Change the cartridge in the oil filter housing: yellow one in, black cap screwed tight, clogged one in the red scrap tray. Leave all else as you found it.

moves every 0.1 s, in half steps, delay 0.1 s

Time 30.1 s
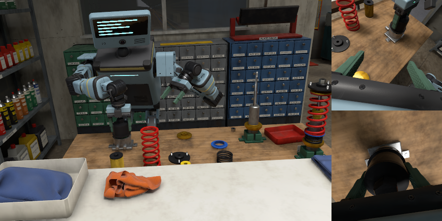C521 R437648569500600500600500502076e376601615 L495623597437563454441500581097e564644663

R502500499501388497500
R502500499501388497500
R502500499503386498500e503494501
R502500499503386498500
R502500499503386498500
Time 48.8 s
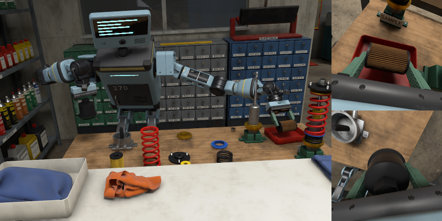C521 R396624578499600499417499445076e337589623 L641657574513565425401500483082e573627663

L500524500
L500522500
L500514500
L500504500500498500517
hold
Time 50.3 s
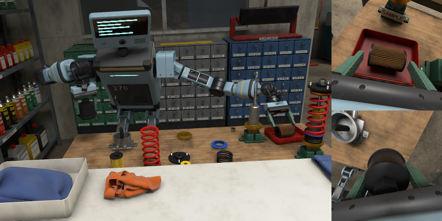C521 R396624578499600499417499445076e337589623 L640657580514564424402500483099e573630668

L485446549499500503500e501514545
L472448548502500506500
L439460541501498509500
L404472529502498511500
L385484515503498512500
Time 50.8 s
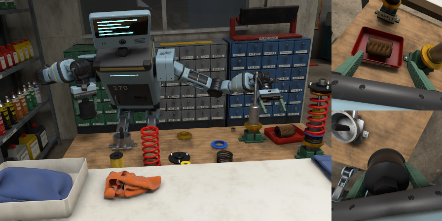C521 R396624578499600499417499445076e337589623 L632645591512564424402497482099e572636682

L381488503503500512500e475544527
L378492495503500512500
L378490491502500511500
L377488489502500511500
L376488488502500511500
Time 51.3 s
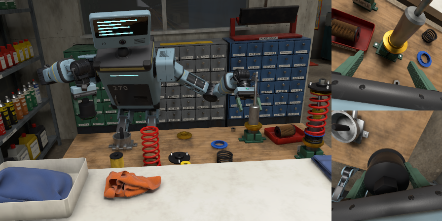C521 R396624578499600499417499445076e337589623 L598640592507567426403488479099e566646690

L379486485503500508500e492512491
L380484483503500508500
L381482481503502508500
L381480481502502506500
L382478479501502504500
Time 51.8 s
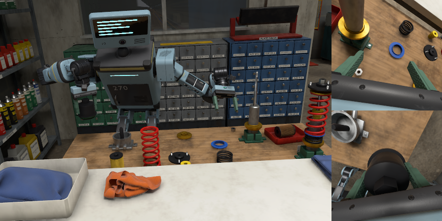C521 R396624578499600499417499445076e337589623 L569637588504569428404482478099e565648687

L382480479502502503500
L385480476502502503500
L387478475502502503500e524442435
L408482478
L427486482
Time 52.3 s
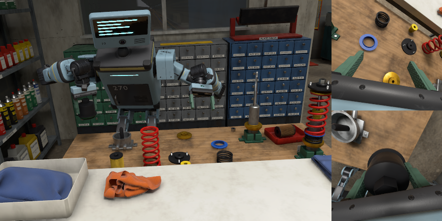C521 R396624578499600499417499445076e337589623 L536630581501570429404480479099e571637675

L436488483501502502500e520422458
L440488483
L448490484
L454492485500502500500e475516442
L453494484e460548433
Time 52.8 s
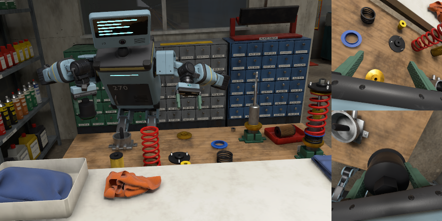C521 R396624578499600499417499445076e337589623 L520628577501570429404480479099e575620662

L450494483e457542433
L435490479502502499500e444534417
L409488470502504499500e422528396
L391488460501504497500e420498392
L388490455499504496500e431464402
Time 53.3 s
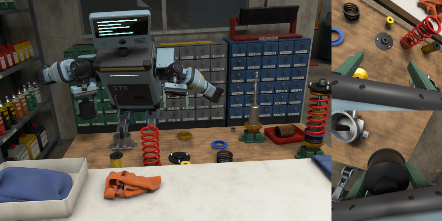C521 R396624578499600499417499445076e337589623 L501625570500571430404481481099e561630640

L393494452499504496500e435450414
L395500448501506494500e430454424
L396506442501506494500e418468432
L396514440499506496500e418476442
L401522436499506496500e419480451
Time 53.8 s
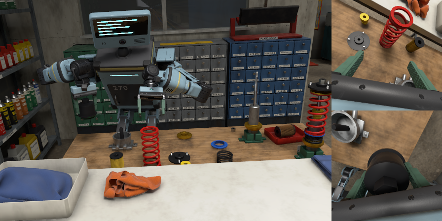C521 R396624578499600499417499445076e337589623 L473625556501571430402487485099e541620617

L408528432500506493500e414486459
L413536428500506493500
L419542427499508491500
L424546426499508491500
L430548429499506491500
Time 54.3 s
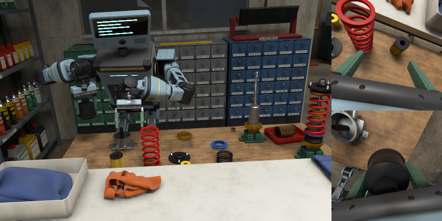C521 R396624578499600499417499445076e337589623 L449633536503571430401495490099e518617606

L442544440498506494500
L459536453499506496500
L477524470501504497500
L491512487
hold
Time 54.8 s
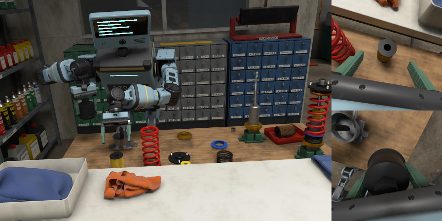C521 R396624578499600499417499445076e337589623 L438641524504571429400501494099e500617603

hold
hold
hold
L501522480500500500496
L504542459
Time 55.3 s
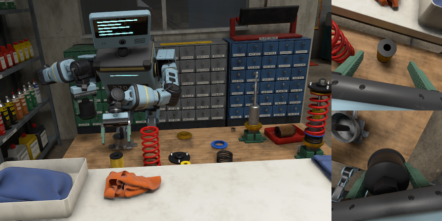C521 R396624578499600499417499445076e337589623 L438642524504571429400500494099e500617603

L503552454500500500496
L504546456e477494498
L502540460498500501496e476490500
L503532464e474496501
L499536469500500500496
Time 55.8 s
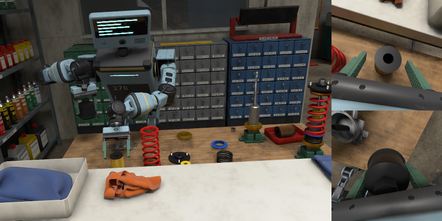C521 R396624578499600499417499445076e337589623 L438654511504570429400500494087e493617603

L501532470
L502518482500500500496
hold
L500500500500500500496
hold
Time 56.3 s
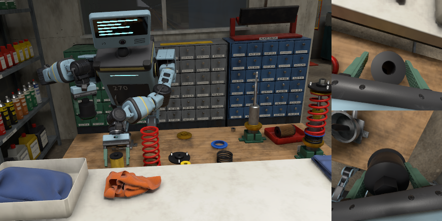C521 R396624578499600499417499445076e337589623 L439659507504571429400500494075e487618604

L498500501500500500496
hold
L500498500500500500496
hold
L500500500498500501496
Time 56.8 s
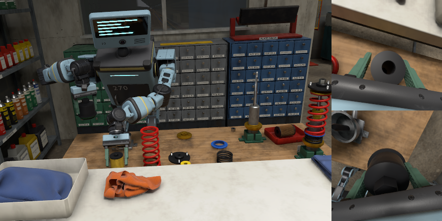C521 R396624578499600499417499445076e337589623 L439659507504571429400500494067e487618604

hold
L502500499500500500496
L500498500
L500498500500500500496
L500500500
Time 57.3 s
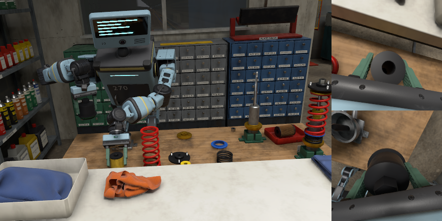C521 R396624578499600499417499445076e337589623 L439659507504570429400500494055e487618604

L500500500500500500496
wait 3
L500500500500500500506
hold
hold
L500474500
L498446501501502502500
L494430506501506502500
L488430518500514500500
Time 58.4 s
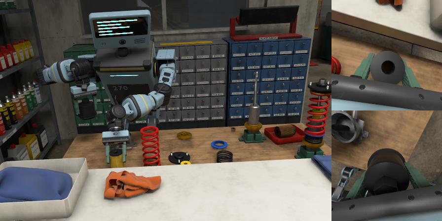C521 R396624578499600499417499445076e337589623 L439655507504570429400500494055e488616603

L473430542502526499500
L463434566503534501500
L460444583501538502500
L463452592501542502500
L473458600502544499500
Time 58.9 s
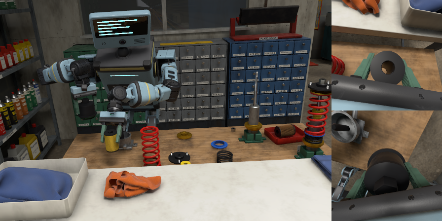C521 R396624578499600499417499445076e337589623 L432637517489571430401499515055e501611602

L486462604502546499500
L500464607500548500500
L511466606501548502500
L517470604501548502500
L518476599499548503500
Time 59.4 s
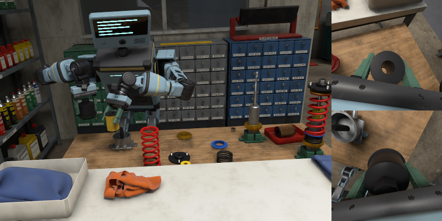C521 R396624578499600499417499445076e337589623 L428626547460571442418500557055e519611605

L514496582498542501500e559504523
L509514559500534500500
L503514529501520502500
L500506510
hold
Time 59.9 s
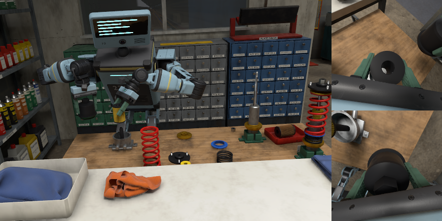C521 R396624578499600499417499445076e337589623 L431625566443570458441500581055e533613611

L500500500
L502504499
L503518498501500497500
L504534499
L504536499
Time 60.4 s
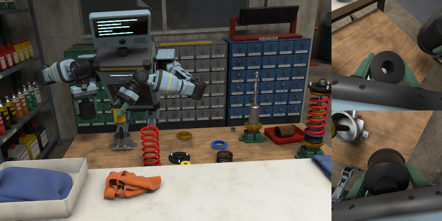C521 R396624578499600499417499445076e337589623 L431626566442570459441500581055e533614611

L502530499
L500526500
L500528500
L500534500
L500542500
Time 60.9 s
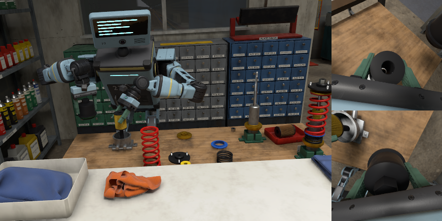C521 R396624578499600499417499445076e337589623 L432635566443571459441500581055e534618612

L502552499
L502556499
L502548499
L502538499e503512505
L502528499
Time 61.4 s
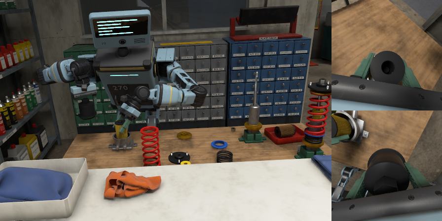C521 R396624578499600499417499445076e337589623 L432648566443571459442500581055e534625615

L502522499
hold
L502504499
hold
hold
L502502499500498500519
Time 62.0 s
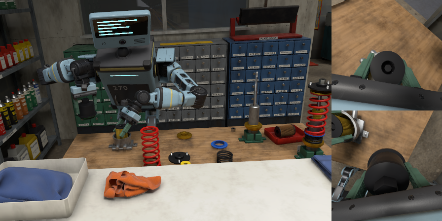C521 R396624578499600499417499445076e337589623 L432652566443571459442500581055e535626615

hold
hold
L500500500
L507486507
L521462517
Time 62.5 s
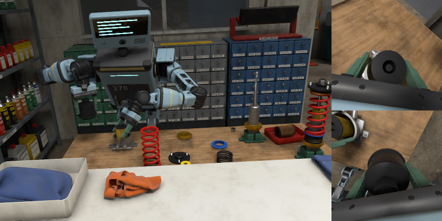C521 R396624578499600499417499445076e337589623 L432653566443571458441500581074e535627616

L534440525
L543434531
R517496496 L551432536500502500507
R548492489502498499500 L563438540500506500500e560460532
R578488483502496499500 L578452544500508500513e574460549
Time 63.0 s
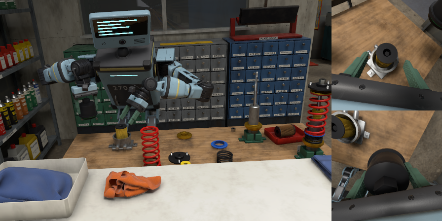C521 R398624577499600500417499445076e338589623 L443637574443571458441500581081e544620619

R596482478500496500500 L592472547500508500500e585468568
R604480475498496501500 L592486544500508500506e583474579
R609482475498496501500 L581492537500506500500
R602494477499496498500 L553494525500504500500
R592516479499496498500 L522500511
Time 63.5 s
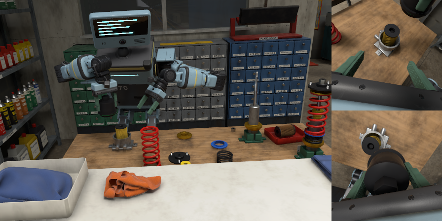C521 R425620572499600501419500442076e363585617 L465631586440571462446501584097e564611637

R567536481
R535548491500498500500
R508552497e496524498
R500554500e491524497
R500550500e487526499
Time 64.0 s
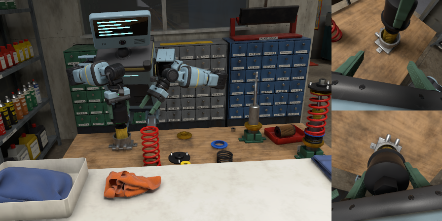C521 R437631569500600501420500440076e378589616 L466631586440571462447500585097e567611640

R501548502e493524497
R498552501
R499546498
R498538501
R500516500
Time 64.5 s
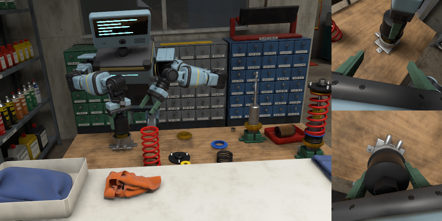C521 R437643569500600501420500440076e376596615 L466631586440571462447500585097e567610640

R500502500
hold
hold
R500508500
R500516500497500499500
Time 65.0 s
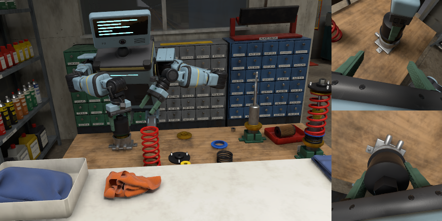C521 R437645569500600501420500440076e376597615 L466631586440571462447500585097e567610640

R500520500
R498516501
R500510500
R500506500500508500500
R500506500500548500500
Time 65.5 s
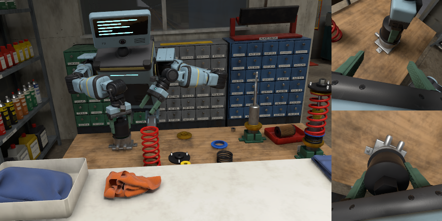C521 R437648569500600499420500441076e375599615 L466631586440571462447500585097e567610640

R500506500501592502500e504500499
R500506500501614502500
R500506500501618502500
R500506500499618503500e504502499
R500506500499618503500
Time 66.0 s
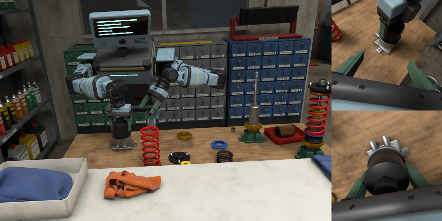C521 R437648569500600500403500523076e375600615 L466631586440571462447500585097e567610640

R500506500501620502500
R500506500501618502500e504504499
R500506500501620502500
R500506500501620502500e504500499
R500506500501618502500
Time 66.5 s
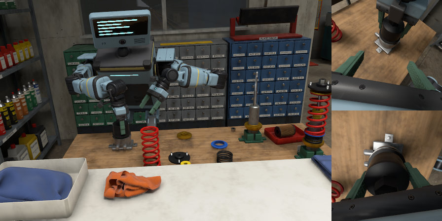C521 R437648569500600499476501597076e375600615 L466631586440571462447500585097e567610640

R500506500501618502500
R500506500503620501500e506504498
R500506500503620501500
R500506500503618501500
R501506502503618501500e498500501
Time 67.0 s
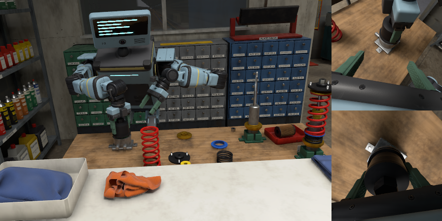C521 R437648569500600500575500566076e375601615 L466631586440571462447500585097e567610640

R501506502500618500500
R501506502500620500500
R500506500500620500500
R500506500500618500500e500506500
R500508500500618500500
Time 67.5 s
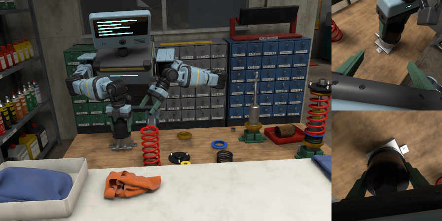C521 R437649569500600500593499464076e375602615 L466631586440571462447500585097e567611640

R500508500501620502500
R500508500501620502500e501506502
R500508500501618502500e498500501
R500508500501618502500
R500508500501612502500
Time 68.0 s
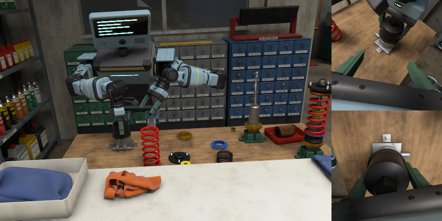C521 R437649569501600499523499403076e375602615 L466631586440571462447500585097e567610640

R500506500501570502500
R500506500501528502500
hold
hold
R500508500500500500517
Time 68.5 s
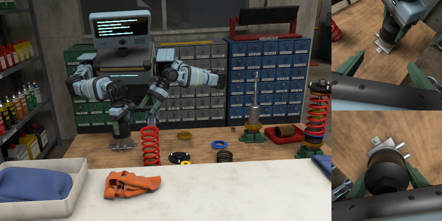C521 R437649569500600499470499405076e375603615 L466631586440571462447500585097e567611640

hold
hold
hold
R501498502500492500500
R501498502500452500500
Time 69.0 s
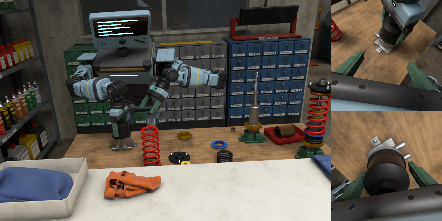C521 R437650569500600499470499404093e375604615 L466631586440571462447500585097e567611640

R500498500500410500500e500492500
R500500500502390499500
R500500500502386499500 L500500500
R500502500500386500500e500496500
R500500500500386500500
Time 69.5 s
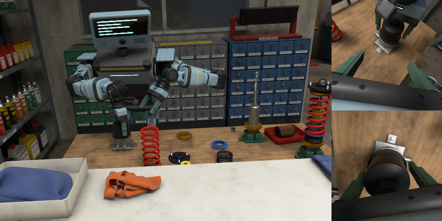C521 R437650569501600500553500415093e375603615 L466631586440571462447500585097e567610640

R500500500500384500500
R500500500502384499500e500494500
R500500500502384499500
R500500500501384497500
R500500500499386498500
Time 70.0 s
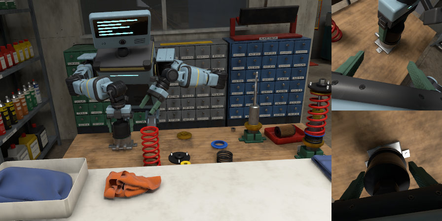C521 R437650569500600501600500496093e376601615 L466631586440571462447500585097e567611640

R499500498500386500500e503492501
R500500500500384500500
R500498500500384500500
R500500500500384500500
R500500500500386500500e502494499
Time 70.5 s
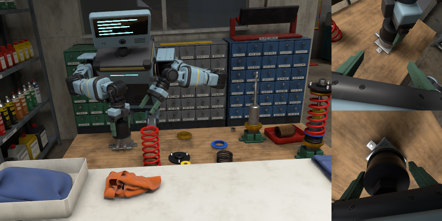C521 R437650569500600500543500590093e376601615 L466631586440571462447500585097e567610640

R500500500502386499500
R500500500502384499500
R500502500500384500500e502496499
R500500500499386498500
R500498500499386498500
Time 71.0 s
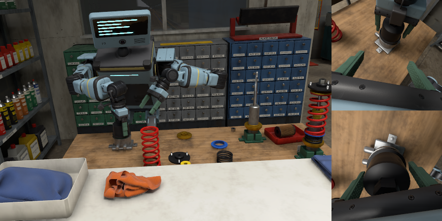C521 R437650569499600500442500581093e376600615 L466631586440571462447500585097e567610640

R500500500500392500460
R500502500500432500460
R500500500500476500460
R500500500500496500460
R500500500500508500490e502492499
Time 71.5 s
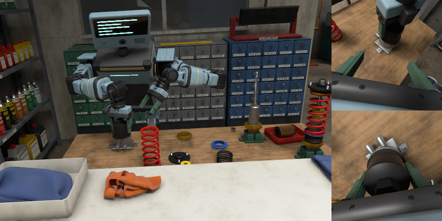C521 R437650569500600500405500532077e375601615 L466631586440571462447500585097e567610640

R500500500500548500490e502494499
R500500500500590500490
R500500500500610500500
R500500500500614500500e502500499
R500500500501616502500
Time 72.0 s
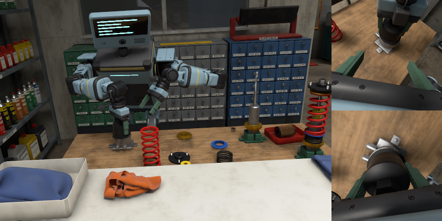C521 R437650569500600500444500583077e375601615 L466631586440571462447500585097e567610640

R500500500501616502500
R500500500501616502500e503500501
R500500500501616502500
R498500501501614502500
R498500501501614502500e502500499
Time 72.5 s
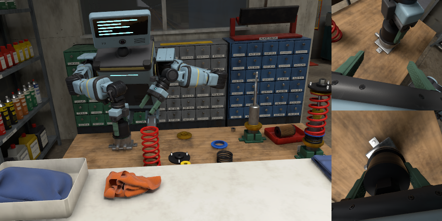C521 R437650569500600500546500589077e375601615 L466631586440571462447500585097e567610640

R501500502501614502500
R501500502501616502500
R501500502501614502500e504500499
R501500502501614502500
R501500502501616502500
